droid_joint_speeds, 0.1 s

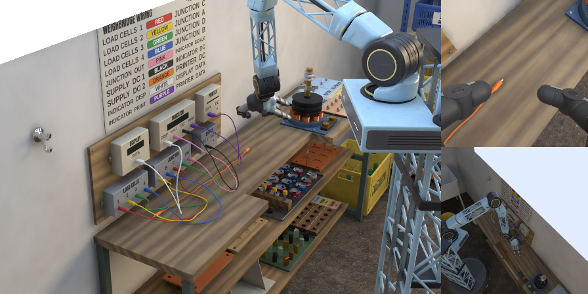R joints 40 62 -15 114 26 -30 101, 409 -616 984, 7 -66 -75, -99 -16 5, 52, tips 0 -39 162, 30 125 157, 0 36 163, -30 123 158. Torso joints 797. Base. Camera 536 1766 2041, 1 -89 -45, -100 -1 1

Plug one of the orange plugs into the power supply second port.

[-0.15, 0.16, -0.14, -0.22, 0.43, 0.34, -0.09, 0.73, 0.000, 0.029, 0.005, 0.000, 0.000, 0.000, 0.000, -0.016, -0.005, 0.000, 0.000, 0.000, -0.007, 0.000, 0.000, 0.00]
